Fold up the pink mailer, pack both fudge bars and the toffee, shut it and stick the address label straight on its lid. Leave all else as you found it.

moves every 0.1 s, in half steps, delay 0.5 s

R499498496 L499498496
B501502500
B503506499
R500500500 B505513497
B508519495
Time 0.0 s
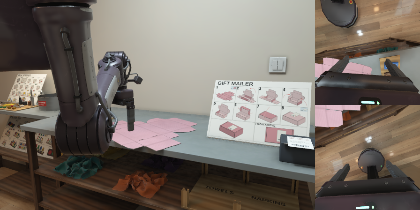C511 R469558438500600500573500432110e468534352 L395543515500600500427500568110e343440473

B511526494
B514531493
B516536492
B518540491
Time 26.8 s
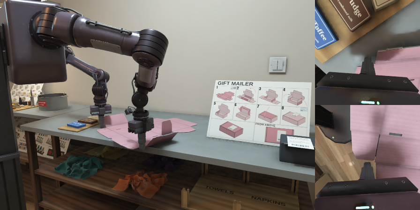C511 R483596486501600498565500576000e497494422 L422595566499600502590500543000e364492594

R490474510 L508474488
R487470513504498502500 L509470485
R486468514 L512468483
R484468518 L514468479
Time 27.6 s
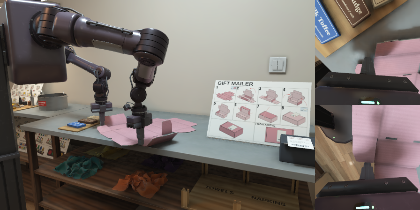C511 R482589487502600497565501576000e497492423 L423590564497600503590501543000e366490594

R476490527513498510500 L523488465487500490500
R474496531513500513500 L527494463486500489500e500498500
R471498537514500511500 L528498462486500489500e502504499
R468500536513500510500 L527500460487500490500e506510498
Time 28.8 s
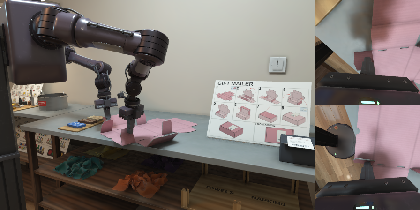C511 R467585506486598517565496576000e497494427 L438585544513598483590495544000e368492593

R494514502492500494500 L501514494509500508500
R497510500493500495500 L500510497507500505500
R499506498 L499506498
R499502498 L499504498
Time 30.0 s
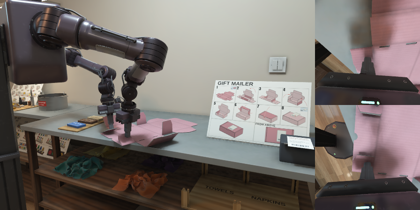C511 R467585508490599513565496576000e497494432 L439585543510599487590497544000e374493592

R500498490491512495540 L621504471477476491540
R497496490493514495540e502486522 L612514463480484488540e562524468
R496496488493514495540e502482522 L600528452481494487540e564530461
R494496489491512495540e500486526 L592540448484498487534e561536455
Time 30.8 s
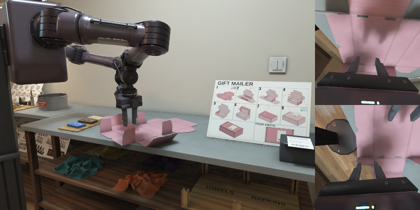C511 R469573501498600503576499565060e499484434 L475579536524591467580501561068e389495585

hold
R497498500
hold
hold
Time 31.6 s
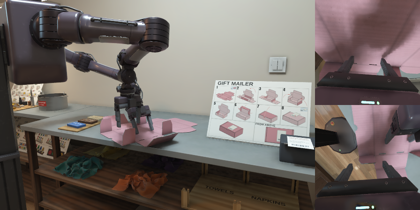C511 R469573500500600500579500561090e499482437 L485591530528588463580500561081e398503577

hold
hold
R499528498e499498511 L499510498
R500554497500502500500e499504514 L500520497
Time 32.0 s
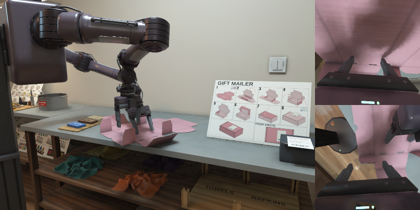C511 R469573500500600500579500561090e499482437 L485591530528588463580500561081e398503577

R502558499e497518513 L500522497
R503550500 L499518498
R507528505 L497518500
R513506510
R517490515
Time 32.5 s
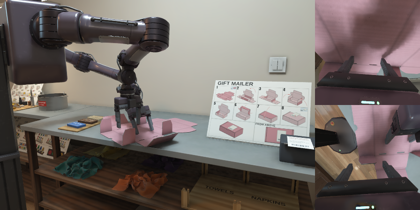C511 R469577499500600500579500561090e499482439 L485593530529588463580500561081e398504575

R520480515
R521476516
R525472518
R532472523
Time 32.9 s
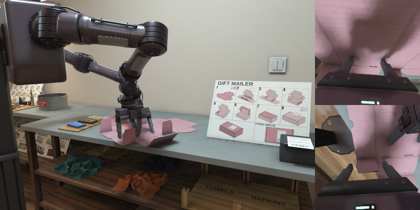C511 R470586500500600500579500561090e499485440 L485594530529588462580500561081e399505575

R538476528
R544482532
R545488533
R543498534
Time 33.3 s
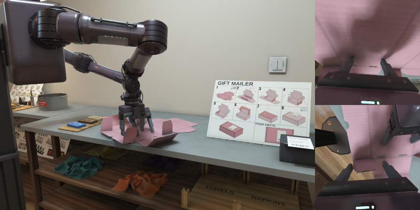C511 R474581503499600499579501561091e499483441 L486594530529588463579500561081e399505575

R543508534
R541518528e496500527
R535526523 L493518498501500502500
R523528515
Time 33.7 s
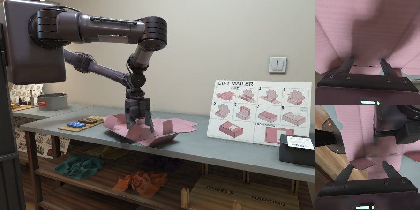C511 R481577508499600499579502561091e499480444 L486594530529588463579500561080e399505575

R511526504 L490512500501500502460
L476474515505500503460
R497518493 L454430529512500508460e478452536
L443400531520500515460e491430533
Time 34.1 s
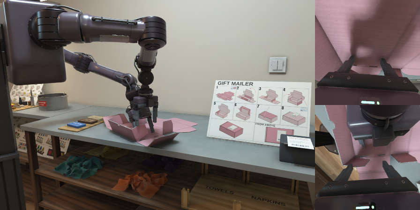C511 R490577516499600499579502561090e498479450 L486594530529588462579500561080e399505575

L426404524530500524471
L410430506536500528500
L401460493536502528490e527436496
L407498488530502524500e534434488
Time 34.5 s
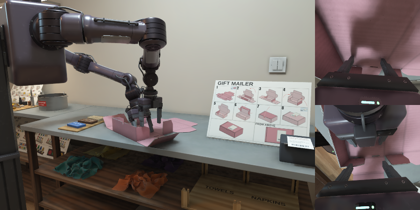C511 R493578518498600499580502561090e498480451 L482590532527589465579500561071e395501580

L423534488524500519500e536456478
Re499514498 L455574493514500511500e532498476
L488598502
L500584503
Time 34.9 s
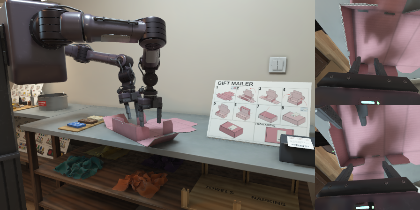C511 R492578518499600499579501561089e498480451 L465572536511598486579500561030e397486583

L500554500500500500470e500542490
L499534498e498530494
R497512493 L497522500e499518496
R508486501 L496512498e500508497
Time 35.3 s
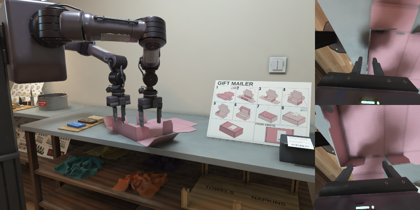C511 R492578518499600500580501561089e498480451 L452584534500600500579500561030e403485578

R525464515e497470515 L496512498498500501500e503502497
R553468540e490466539 Le502508496
R495506497500500500500e500508503 L501500502500500500505
R464516475
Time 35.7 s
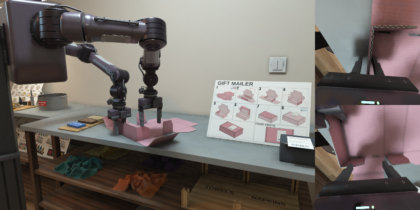C511 R492578518499600499579502561090e498480451 L453595534500600500579500561030e403491577

hold
hold
hold
R536496528 L497504500498500501494
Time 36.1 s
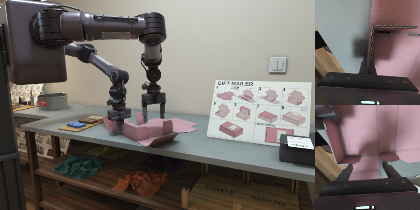C511 R499573522500600500580500560090e497477453 L453595534501600501579498561003e404491577

R574494556 L498506501
R583494564500498500500
R577502556
R550526536500498497500 L498508501500500500500
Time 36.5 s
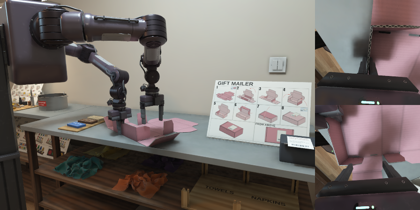C511 R495575519499600500579501561090e498477451 L454595535502600501579498561006e403491577

R521552516
R504568502
R500566497502500499500
R499540498
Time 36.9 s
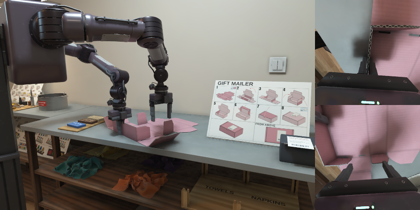C511 R510574530499600499579501561090e492479466 L454595535501600501579498561005e404491577

hold
R496500498
hold
R497500497500500500494
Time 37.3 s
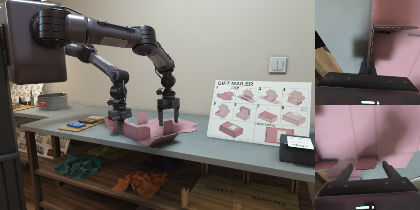C511 R515588534500600499579501562090e488487472 L454595535502600501579498561003e403491577

hold
R499498498500500500468
R499498498
hold
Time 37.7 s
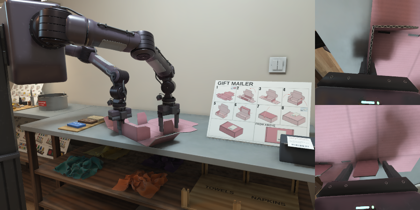C511 R515590534500600500579500562090e487488472 L454595535502600501579498561003e404491577

hold
hold
hold
R497500497502500499493
R496498495508500491500
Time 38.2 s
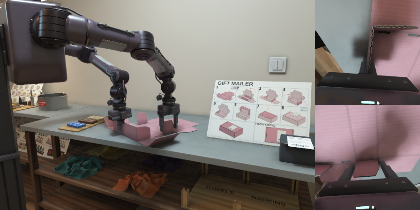C511 R515590534500600500579500562065e487488472 L454595535502600502579498562003e404491577

R495494494515500480504
R490490490523500468500
R488488489531500459500e534502408
R487488487536500455500
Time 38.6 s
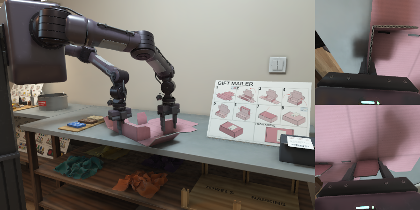C511 R515590534501600501579499562065e488488471 L454595535502600502579498562003e404491577

R486490489536498458513
R488492492523500474500
R489494496505500493500
R478494489484498518500
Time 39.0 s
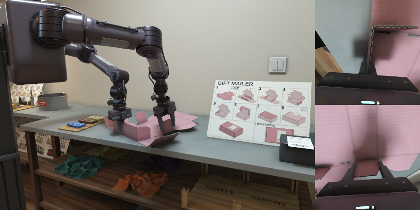C511 R513587532528593521574465558065e496486454 L454595535502600501579498561003e403491577

R460488473467498542505
R453480464456498554500e494478546
R450476461455500555507e488480559
R445484457463500546500e489490550
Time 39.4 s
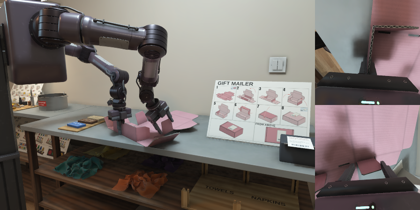C511 R512585531543584533567446551078e498487444 L454595534502600501580498560003e403491577

R443492456474500534500e494490531
R445508455482498522500e497490513
R453524458487498516500
R464532465
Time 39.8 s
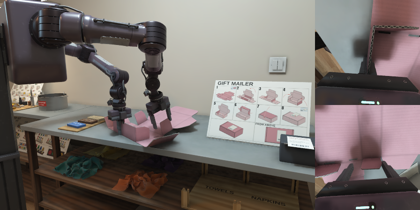C511 R505579526512599509578485561094e497482451 L453595534501600501580498560003e404491577

R472538471490500510500
R480542478494500505500
R484544480497500503462 L501508502498496501521
R486542483
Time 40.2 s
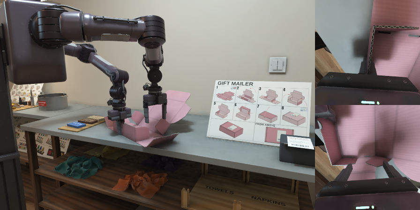C511 R497574520500600501579500561093e497478452 L453595534502600501580498560003e404491577

R490540485492498509500
hold
hold
hold
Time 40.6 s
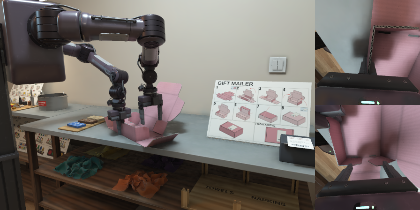C511 R493576518505600504579494561092e498479448 L453595534502600501580497560003e404491576

R502524496 L505502506500498500500
L507464505
L505416503498498501496
L503394503e491442518
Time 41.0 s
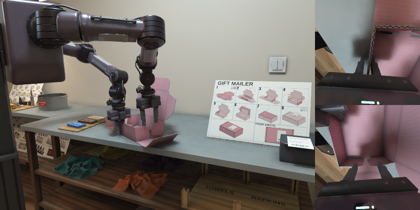C511 R492577517503600502579496562053e498480448 L453595534501600501580498561023e404491576

L499400511498504501491e493424516
Re498510510 L484432541500526490500e455430537
L470466574501550476496e404456563
L461486591500562469500
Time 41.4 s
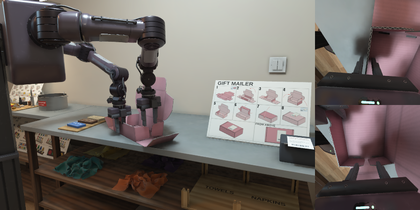C511 R492577517502600501579498562053e498480449 L454583535501600500579499562024e403487578

L453496598502566467508
L456494598502566467500
L460494594501564466518
L467498589497564464500
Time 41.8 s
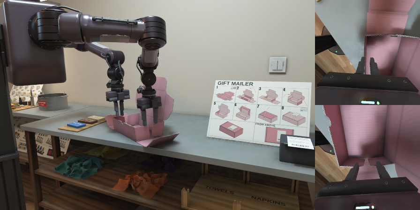C511 R492577517502600502578498562053e498479449 L449570546513599499591489539011e391473587

L473504587491566461508
L475510587487566459500
L477512589483568457500
L478514580483566460500
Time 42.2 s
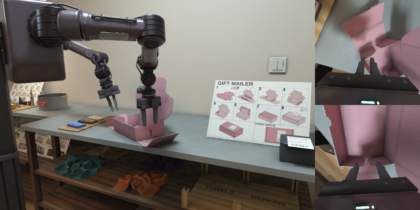C511 R492577517502600501579498562053e498478449 L439569568535593487593464492029e355472597

L480520568484560461500
L493536536490538475500
L507552502497514490500
L510542487
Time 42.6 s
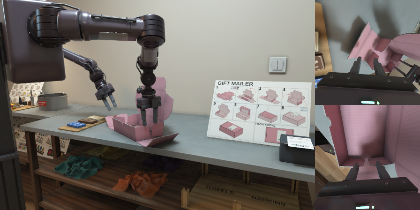C511 R492577517502600501579498562053e498478449 L434571585547578460568438460037e339475595

hold
hold
hold
L503500500
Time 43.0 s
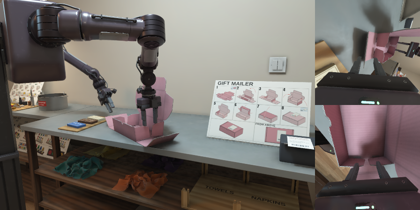C511 R492577517502600501579498562053e498478449 L432580593546565440540424449037e350481596

hold
R501524494498500504490
R499524493
R498526491
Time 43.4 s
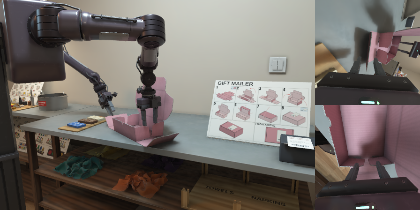C511 R492577517502600501579498562053e498478449 L432581593546565440540424449037e351483596

R495526491
R495526491
hold
hold
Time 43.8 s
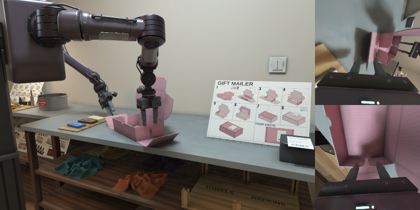C511 R492577517502600501579498562053e498478449 L433581593546565440540424449037e351483596

hold
L526518484503504503500
L548534471505508503500
L546538465
R498520491 L530534468501502502464
